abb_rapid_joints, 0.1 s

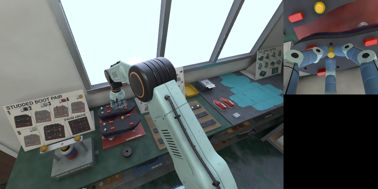R joints -13 43 74 -1 57 -32, 589 135 170, 0 0 -100, 70 71 0, 10, tips 0 -13 146, 12 7 146, -12 6 146. Torso joints 309. Base. Camera 47 181 767, 69 -26 -68, -35 -94 0
MoveAbsJ [-12.8,43.4,74.3,-1.4,57.3,-31.7], vmax, fine, tool0;
g_MoveTo 10.2;
Set_thumb [0.0,-12.5,145.9];
Set_index [11.8,6.8,145.9];
Set_middle [-11.6,6.3,145.8];
Set_torso [309.0];
Set_base [0.0,0.0,0.0];

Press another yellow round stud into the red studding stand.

MoveAbsJ [-12.7,43.4,74.4,-1.1,57.0,-32.0], vmax, fine, tool0;
g_MoveTo 0.0;
Set_thumb [0.0,-2.8,141.0];
Set_index [-0.5,-0.5,138.4];
Set_middle [0.5,0.0,138.5];
Set_base [-0.1,0.0,0.0];
